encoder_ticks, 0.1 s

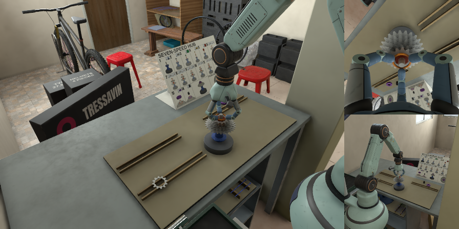R joints -1 23 117 -1 36 -21, 431 4 975, 1 -1 -100, 92 38 0, 34, tips 0 -25 133, 22 12 132, -22 13 132. Torso joints 319. Base. Camera -4 570 1490, 65 -50 -58, -63 -77 -4
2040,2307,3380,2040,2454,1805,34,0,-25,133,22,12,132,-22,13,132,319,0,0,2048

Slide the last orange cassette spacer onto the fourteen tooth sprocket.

2040,2310,3385,2040,2441,1805,19,0,-18,129,12,7,127,-11,7,126,319,0,0,2048
